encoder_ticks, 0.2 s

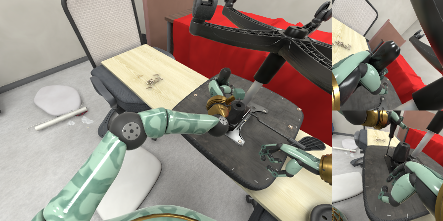R joints 141 120 71 127 111 85 -162, 269 -272 132, -10 51 -86, 98 18 -1, 5, tips 15 27 90, 15 52 92, 5 36 62. L joints 112 -22 66 67 26 63 25, 507 -201 244, 60 -80 0, -80 -60 9, 0, tips -8 -27 96, 17 -28 62, 5 -26 57. Torso joints 417. Camera 131 -1 533, 63 3 -78, 4 -100 0
3658,3411,2859,3498,3312,3019,205,5,15,27,90,15,52,92,5,36,62,3319,1794,2795,2809,2349,2768,2329,0,-8,-27,96,17,-28,62,5,-26,57,417

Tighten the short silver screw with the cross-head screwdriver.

3658,3411,2859,3498,3312,3019,206,5,15,27,90,15,52,91,5,36,61,3320,1807,2795,2825,2335,2751,2340,0,-8,-27,96,16,-30,57,5,-28,51,417
